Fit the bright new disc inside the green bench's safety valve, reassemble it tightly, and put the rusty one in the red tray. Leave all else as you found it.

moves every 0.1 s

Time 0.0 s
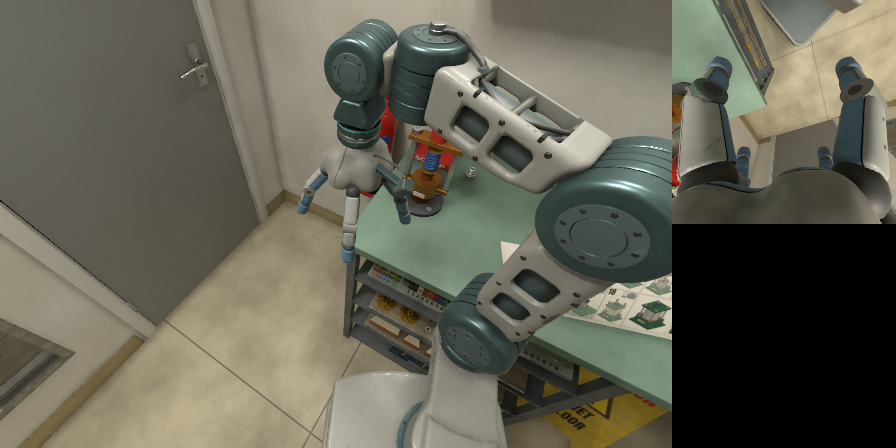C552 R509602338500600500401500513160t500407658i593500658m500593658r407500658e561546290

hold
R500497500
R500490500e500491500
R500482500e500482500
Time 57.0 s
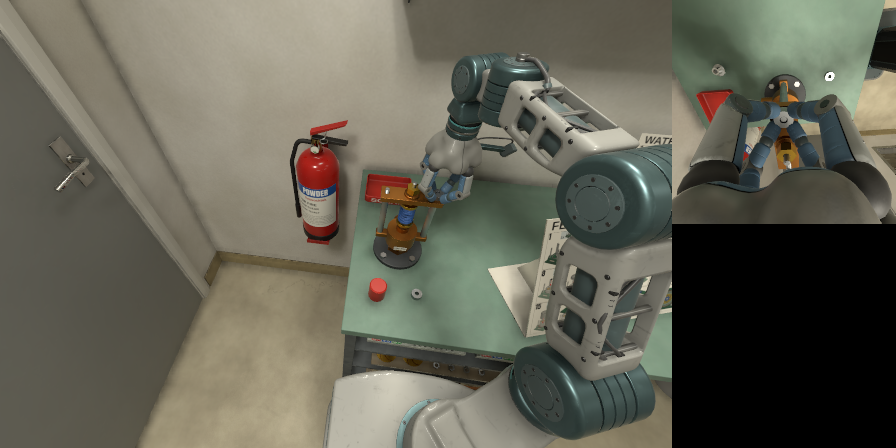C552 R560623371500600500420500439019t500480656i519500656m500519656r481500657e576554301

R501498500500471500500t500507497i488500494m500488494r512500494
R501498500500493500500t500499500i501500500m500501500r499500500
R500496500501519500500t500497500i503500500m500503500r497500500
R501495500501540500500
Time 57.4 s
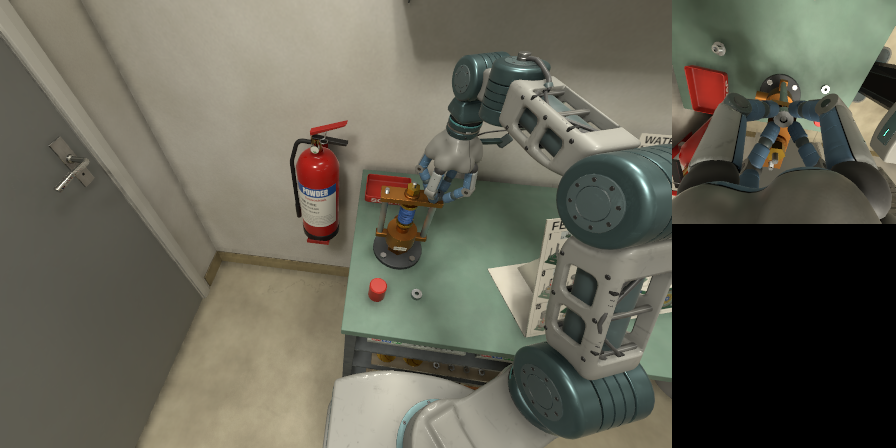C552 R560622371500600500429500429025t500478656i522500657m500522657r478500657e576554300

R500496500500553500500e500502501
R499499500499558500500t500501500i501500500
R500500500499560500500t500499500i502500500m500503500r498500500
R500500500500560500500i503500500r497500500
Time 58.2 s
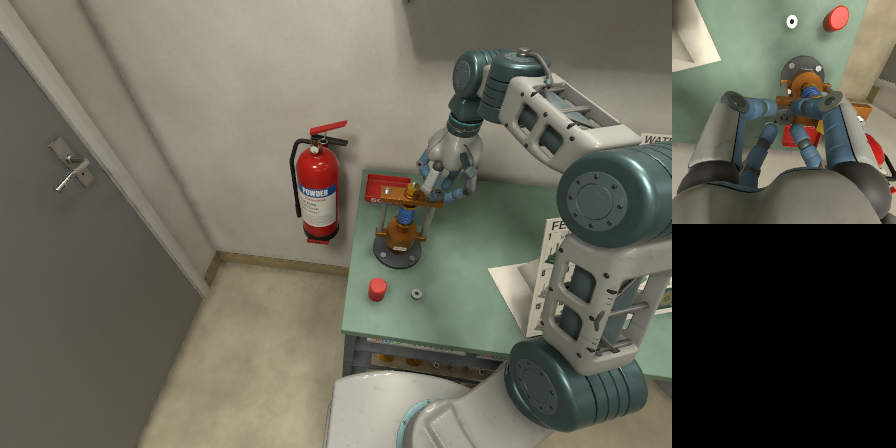C552 R560621371500600500441500581032t500474657i526500657m500526657r474500657e576553300

R500500500500560500500
R500500500500560500500
R500500500500560500500
R500500500500560501500
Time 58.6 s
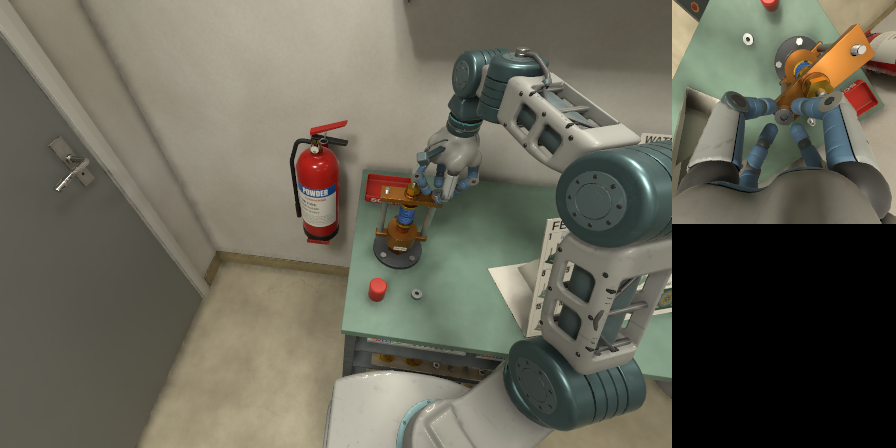C552 R560621371501600500515500599034t500474658i526500658m500526658r474500658e575553300

R500500500500560501500
R500500500500560500500
R500500500500560500500e501501500
R500500500500560500500
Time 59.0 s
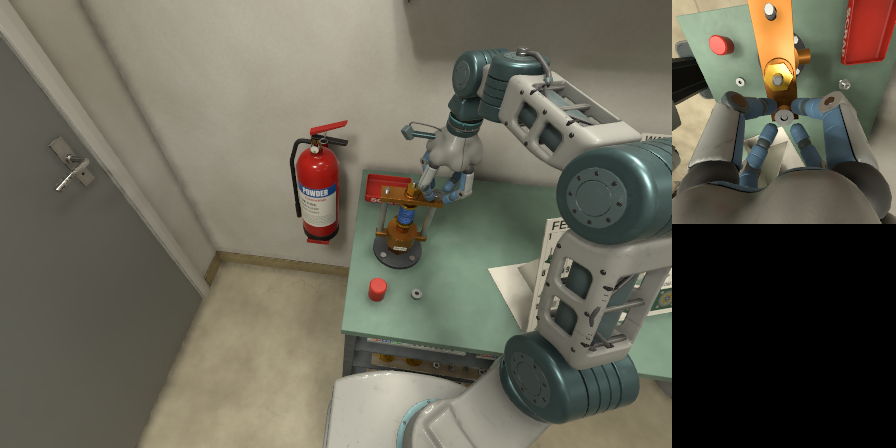C552 R560621371500600500592500540034t500474658i526500658m500526658r474500658e575552300

R501500500500560500500
R500500500500560500500
R499500500500560500500
R500500500500560500500t500505500i495500500m500494500r506500500
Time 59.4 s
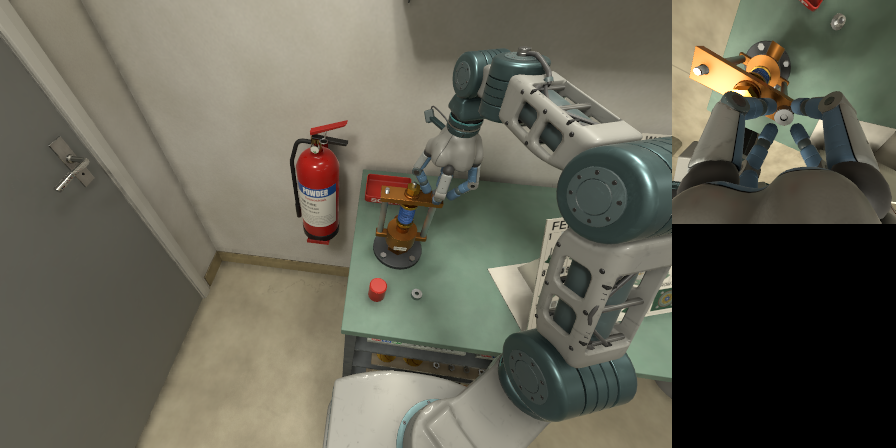C552 R560621371500600500588500453034t500474658i526500658m500526658r474500658e575552300

R500503500500556500500
R500506500500549500500t500505500i494500500m500494500r506500500e501501499
R500504500500530500500t500505500i494500500m500494500r501500500
Rt500501499i499500499m500498499r502500499
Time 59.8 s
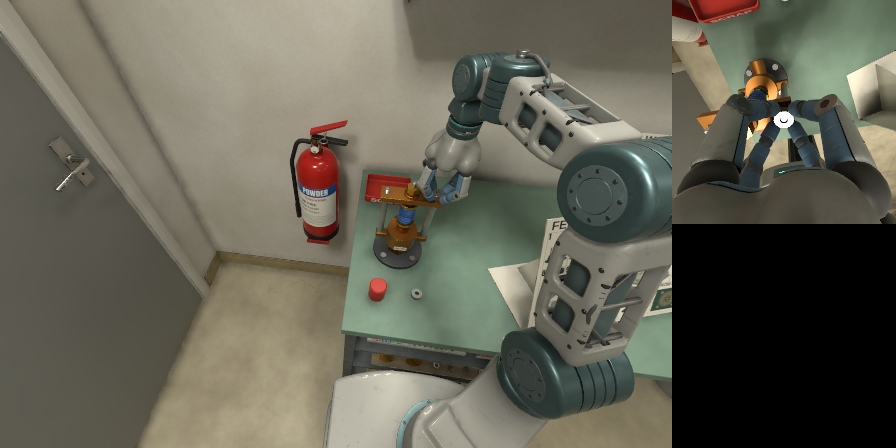C552 R560622371500600500540500408023t500479658i521500658m500521658r478500658e575552301

R500501500t500512494i483500491m500482491r519500490
R500501500500500500500t500523486i467500478m500466477r535500477
Rt500524486i465500477m500464476r536500476
Rt500521488i469500480m500468479r532500479
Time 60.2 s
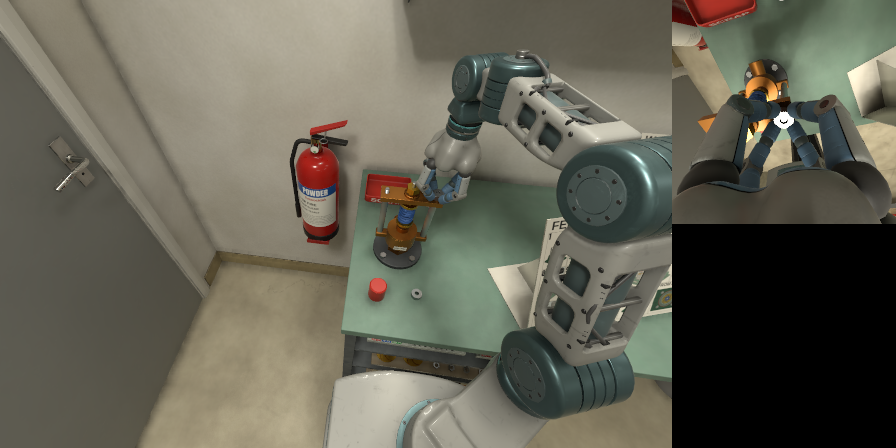C552 R560622371500600500538500408020t500481657i519500657m500519657r481500657e575552301

R500500500500496500500t500518490i472500483m500471482r530500482
R500500500500479500500t500516492i476500486m500475485r526500485
R500500500501460500500t500514493i479500488m500478487r523500487
R500500500501447500500t500513493i479500489m500478488r522500488
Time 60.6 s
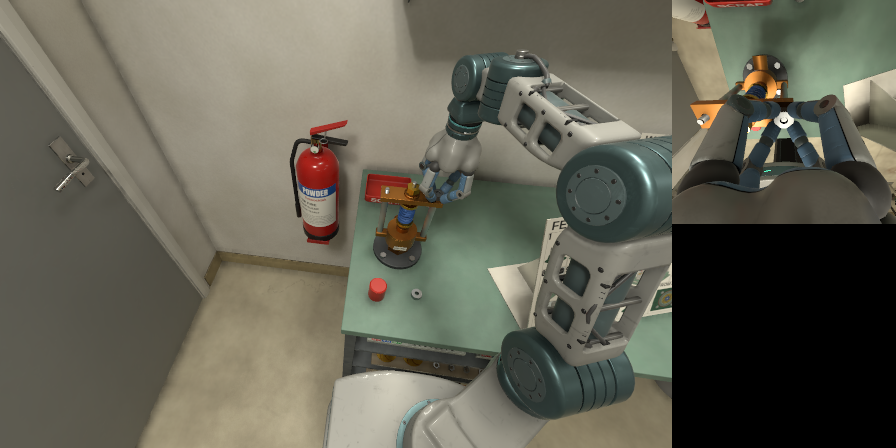C552 R560622371500600500564500423020t500480657i520500657m500519657r481500657e575552300

R500500500500442500500t500514493i478500488m500477487r523500487
R500500500500440500500t500515493r524500487
R500500500500440500500
R500500500500440500500t500514493r523500487
